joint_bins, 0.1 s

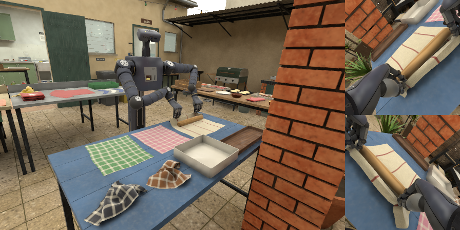R joints 51 10 -89 116 15 -96 81, 376 82 66, 0 0 -100, 96 27 0, 0, tips 13 43 125, 22 51 126, 4 50 126, -13 47 122, -28 49 110. L joints 51 89 -89 134 24 -41 65, 370 316 66, -1 0 -100, -98 19 1, 0, tips 16 -52 122, 24 -61 127, 5 -38 120, -12 -46 122, -28 -49 109. Torso joints 723. Base. Camera 1330 -852 529, -70 64 -32, 67 74 4

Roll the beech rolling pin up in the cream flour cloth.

129 128 130 127 131 128 126 1 128 128 128 128 128 128 128 128 128 128 128 128 128 128 128 130 127 130 127 134 127 123 1 128 128 128 128 128 128 128 128 128 128 128 128 128 128 128 128 128 128 128
